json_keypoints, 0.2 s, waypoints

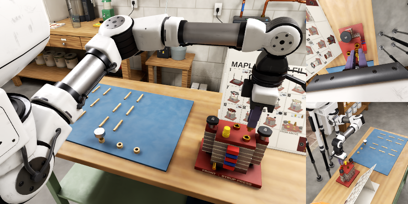R 603 -400 215, 1 0 -100, -100 0 -1, 11. Base. Camera 130 -317 567, 76 32 -57, 37 -93 -3
{"arm": {"points": [602.2, -400.7, 335.1, 618.8, -400.3, 215.3, 588.2, -400.3, 215.0]}, "base": [0.0, 0.0, 0.000]}

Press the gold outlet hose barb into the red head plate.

{"arm": {"points": [602.3, -400.7, 318.1, 613.7, -400.3, 198.2, 593.3, -400.3, 198.0]}, "base": [-0.1, 0.0, 0.000]}
